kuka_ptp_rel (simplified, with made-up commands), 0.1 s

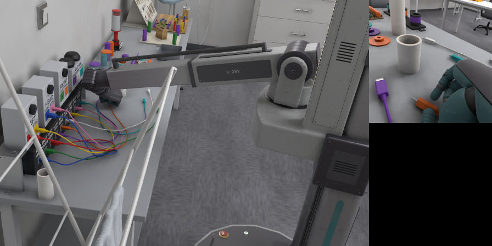R joints 3 72 323 -45 -86 154, 805 -199 6, 33 -37 -87, -74 -67 1, 2, tips 18 33 103, 18 62 104, 6 36 86, -9 31 78, -18 32 70. Torso joints 701. Base. Camera 52 1366 874, 22 -85 -48, -95 -30 10

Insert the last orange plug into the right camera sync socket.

PTP_REL {A1 0.04, A2 -0.24, A3 1.7, A4 -0.03, A5 0.19, A6 0.14}
GRIP(6.0)
